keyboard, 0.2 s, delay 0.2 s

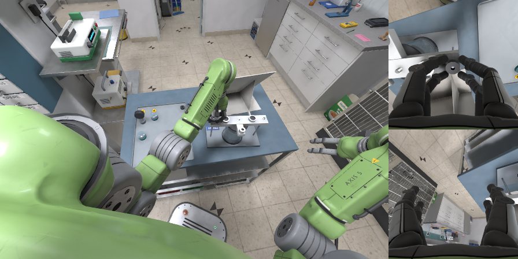R 503 486 215, 30 90 32, -90 15 42, 126, tips 18 -74 147, 18 74 147, -18 74 147, -18 -74 147. L 93 570 433, 0 100 0, -99 0 11, 18, tips 19 17 147, 18 -17 147, -18 -17 147, -18 18 147. Base. Head 23 57. Camera 766, 0 84 54, 100 0 0

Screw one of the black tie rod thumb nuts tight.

L> r1 w1 q22
